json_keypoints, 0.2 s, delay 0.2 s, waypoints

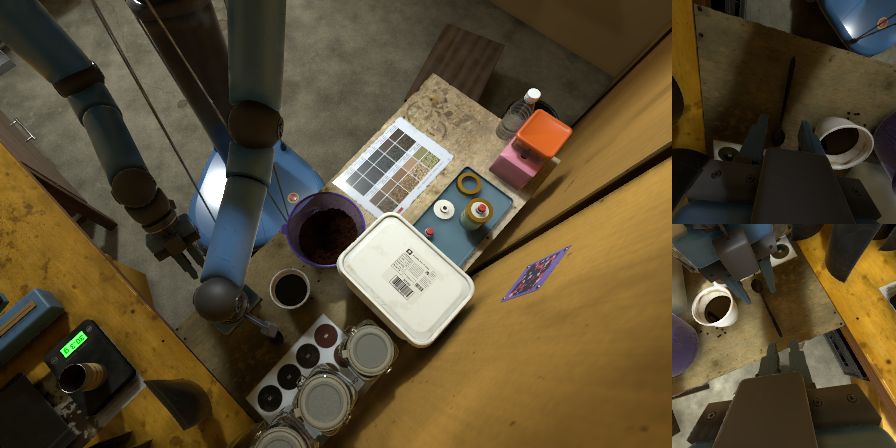R 454 -100 119, 61 19 -77, 30 -96 0, 18. L 574 -23 80, 0 0 -100, -56 83 0, 44. Base. Camera 719 146 952, -32 9 -94, 28 96 0
{"right": {"points": [380.4, -122.3, 210.8, 448.7, -81.7, 118.9, 459.8, -117.5, 119.0]}, "left": {"points": [574.0, -23.0, 199.9, 555.7, 3.3, 79.9, 591.5, -49.9, 79.9]}, "base": [0.0, 0.0, 0.000]}

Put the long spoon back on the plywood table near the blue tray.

{"right": {"points": [381.1, -123.5, 210.4, 449.1, -82.5, 118.6, 460.2, -118.3, 118.5]}, "left": {"points": [567.7, -26.3, 189.9, 555.6, -9.3, 69.9, 579.2, -44.2, 70.0]}, "base": [-0.4, -0.3, 0.000]}
